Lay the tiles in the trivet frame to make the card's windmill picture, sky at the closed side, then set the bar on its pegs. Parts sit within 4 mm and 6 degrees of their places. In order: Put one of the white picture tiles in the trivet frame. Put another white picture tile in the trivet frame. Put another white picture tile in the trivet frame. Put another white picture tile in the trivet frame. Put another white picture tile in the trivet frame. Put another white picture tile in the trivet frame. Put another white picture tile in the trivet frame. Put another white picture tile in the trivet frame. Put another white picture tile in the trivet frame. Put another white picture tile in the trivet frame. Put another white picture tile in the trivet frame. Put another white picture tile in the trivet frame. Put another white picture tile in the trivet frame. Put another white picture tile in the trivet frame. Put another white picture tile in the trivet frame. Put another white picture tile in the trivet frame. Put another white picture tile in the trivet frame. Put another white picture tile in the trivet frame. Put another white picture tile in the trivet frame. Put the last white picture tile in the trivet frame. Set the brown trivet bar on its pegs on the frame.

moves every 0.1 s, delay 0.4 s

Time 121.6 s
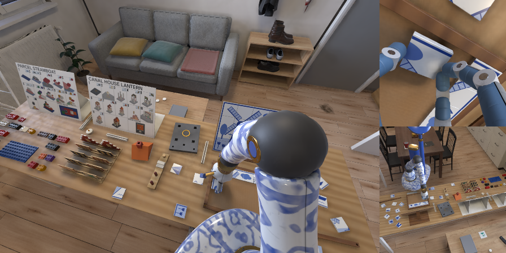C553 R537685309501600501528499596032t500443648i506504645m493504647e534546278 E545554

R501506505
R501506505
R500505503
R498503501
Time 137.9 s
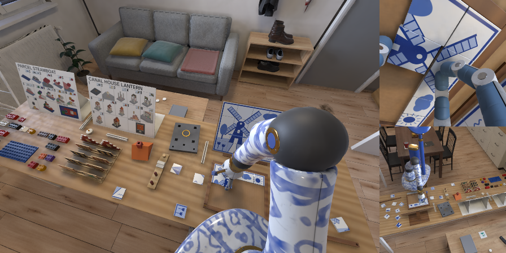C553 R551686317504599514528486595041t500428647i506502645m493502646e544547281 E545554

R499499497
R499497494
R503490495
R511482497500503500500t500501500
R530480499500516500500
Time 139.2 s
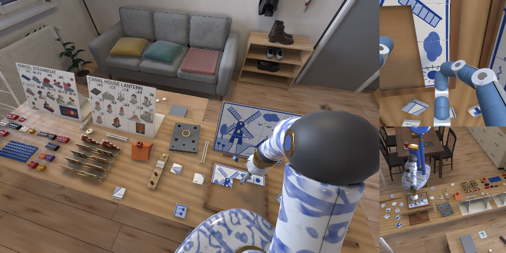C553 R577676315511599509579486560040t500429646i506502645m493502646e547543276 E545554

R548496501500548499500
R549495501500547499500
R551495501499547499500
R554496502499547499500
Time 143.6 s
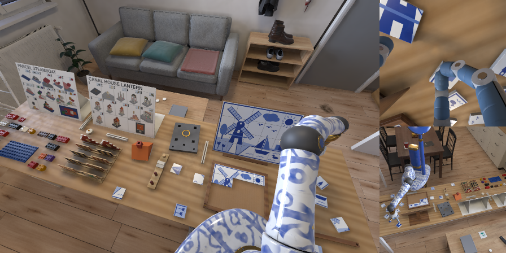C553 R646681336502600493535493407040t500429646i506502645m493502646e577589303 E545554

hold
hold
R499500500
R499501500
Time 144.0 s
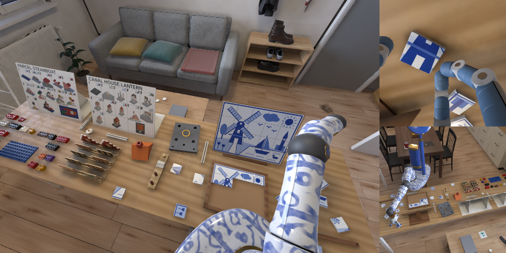C553 R649686346499600501539501408040t500429646i506502645m493502646e586598301 E545554

R498503497
R496505494500500499500e491499505
R495506494e491499505
R496508496
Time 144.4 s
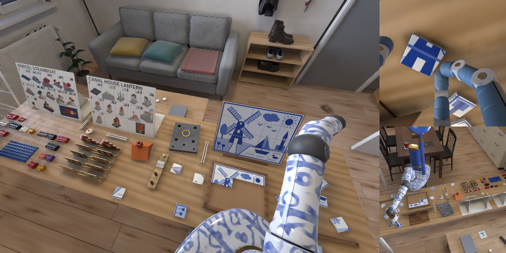C553 R648686346499600501539501408040t500429646i506502645m493502646e586597301 E545554

R498509498
R499510499
R500507500
R501504500
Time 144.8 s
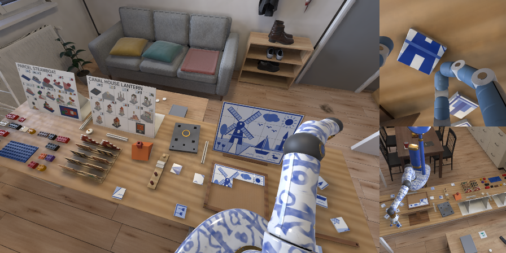C553 R647690344500600501539501408040t500429646i506502645m493502646e583597303 E545554

R500502499
Rm505499498
R500501500
hold
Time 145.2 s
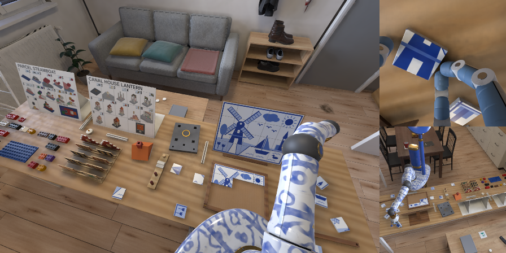C553 R647692344500600501539501408040t500429646i506502645m493502646e583598303 E545554

Rt500507501
Rm503500499
Rt500507501
Rt500507501
Rt500507501
Rt500507501
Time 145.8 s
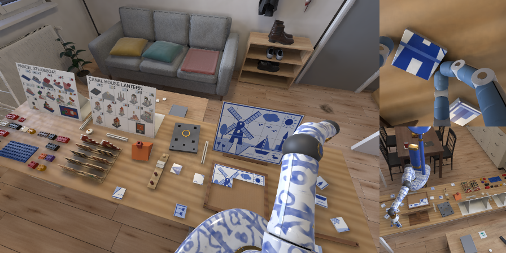C553 R647693344500600501539501408039t500430647i506501645m494502646e583599303 E545554

Rt500507500m502500499
Rt500507500
hold
hold
R500490499
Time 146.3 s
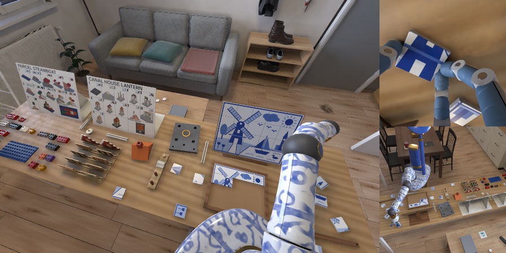C553 R647693344500600501539501408033t500440648i506502645m493502646e583599303 E545554

R500479496
R500471484500499500500
R499471469500498500500
R496480453500498500500
R492492441499497501500
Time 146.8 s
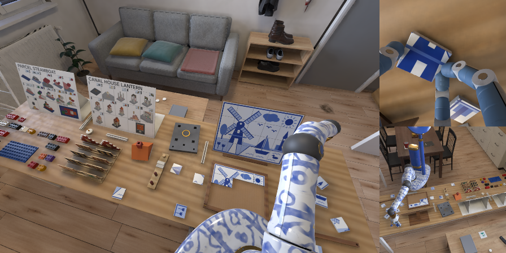C553 R647690344500600501539501408033t500441648i505503645m493504646e583598303 E545554

R480499441499496501500e484465490
R467500447499496500500e477466490
R453500458499497500500e471467490
R446502468499497501500e469470490
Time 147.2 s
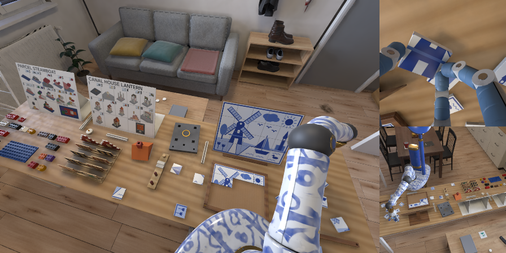C553 R645680325500600502542502409032t500443648i505504645m492503646e578579299 E545554

R451509479499497501500
R462517486
R479521493499498500500
R493520498499499500500
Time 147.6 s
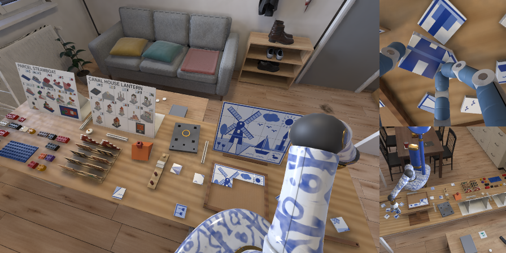C553 R630681308500600502546502411032t500443648i505504645m492503646e570568296 E545554

R499513500
hold
hold
hold
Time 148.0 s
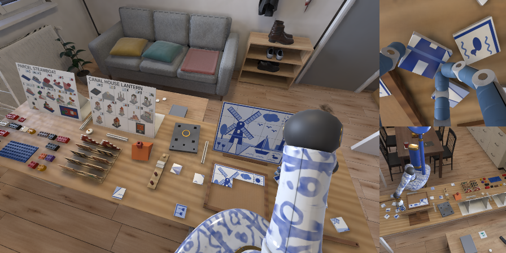C553 R617688303500600501549501413032t500443648i505504645m492503646e564563294 E545554

R500503500
R500506500
R501506500
R500505500
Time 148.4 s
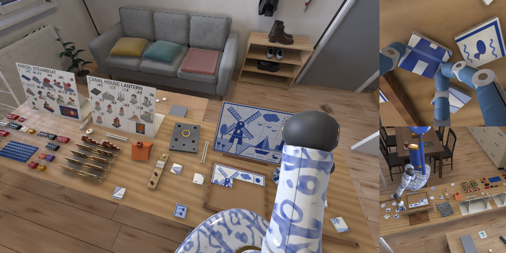C553 R616690303500600501549501413032t500443648i505504645m492503646e565565296 E545554

R500504500
R500504500
Ri498499499m502499499
hold
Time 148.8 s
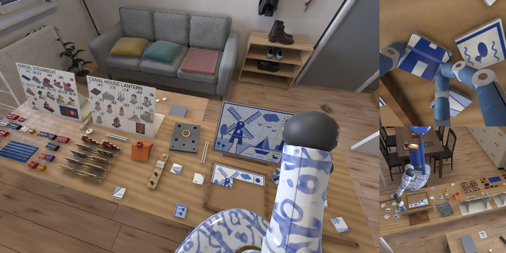C553 R617692304500600501549501413032t500442648i505503645m493503646e566566296 E545554

Ri499498499
hold
Rt500494499i499498499m502499499
Ri499499499
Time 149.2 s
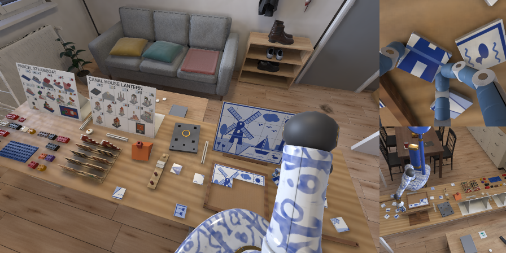C553 R617692304500600501549501413033t500442648i505504645m492504646e566567296 E545554

Rt500494499
Rt500495499m501500500
Rt500497500i498500500
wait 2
Rt500499500
hold
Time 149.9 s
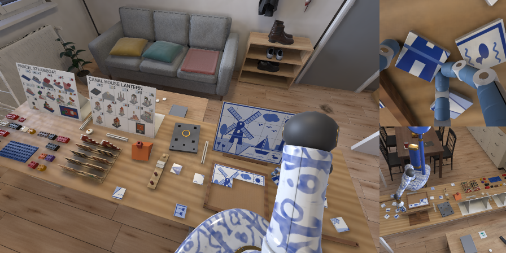C553 R617693304500600501549501413038t500434646i506503645m493503646e566567296 E545554

Rt500499500
Rt500499500
hold
Rt500499500
R501500500
R503492501t500499500
R509482501500497500500t500499500m501500500
R522476504500485500500t500498500
R537475506500472500500
R545481508500462501500t500498500
R547488508500457500500t500499500e533509494
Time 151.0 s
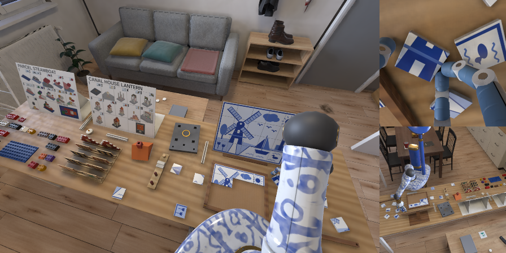C553 R618690304500600501549501413041t500431647i506503646m492504646e565565295 E545554

R546495508500455500500e534513495
R545499508500455500500t500501500e535516494
R546501508500455499500
R546503508501456499500
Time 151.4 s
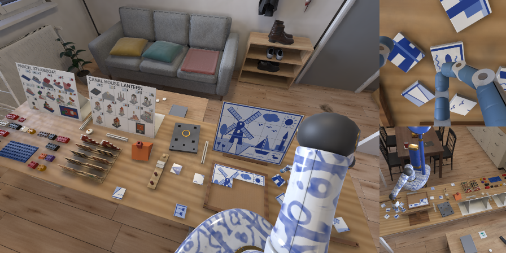C553 R633681307499600501582502443042t500428647i506503646m492504646e576566292 E545554

R544505508501462500500
R539509506501469500500
R527512505501480499500
R515513503501490499500
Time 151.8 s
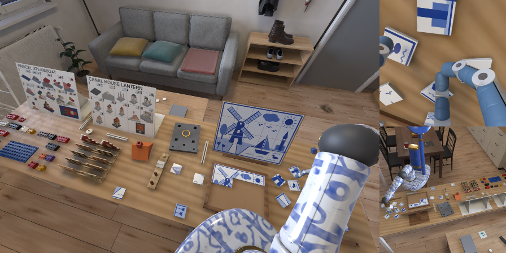C553 R650681309498600499600502498042t500429647i506503646m492504646e588571290 E545554

R506509501
R502503501
hold
hold
